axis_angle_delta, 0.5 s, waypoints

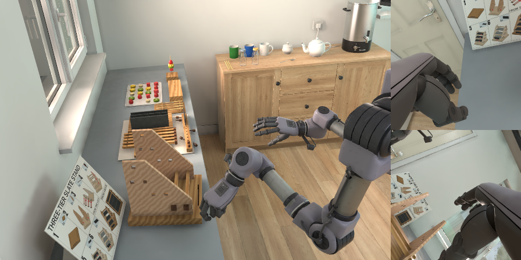R 596 -7 284, 64 57 -51, 2 66 76, 96, tips 15 -12 123, 26 105 124, 5 106 125, -16 106 122, -40 102 103. L 427 386 230, 14 -1 -99, -6 -100 0, 33, tips 15 -23 124, 23 -71 125, 5 -70 125, -11 -40 66, -27 -38 59. Base. Camera -324 933 1083, 72 -48 -50, -58 -81 -6

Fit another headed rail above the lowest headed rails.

right position: 0.1 -0.1 0.1; rotation: -0.72 -0.68 0.13 0.1; thumb: 0.0 0.0 0.0; index: 0.0 0.0 0.0; ring: 0.0 0.0 0.0
left position: 0.1 -0.1 0.0; gripper: 3.3; thumb: 0.0 0.0 0.0; index: 0.0 -0.1 0.0; middle: 0.0 -0.1 0.0; ring: 0.0 0.0 0.0; little: 0.0 0.0 0.0
base: 3.4 -2.8 1.1
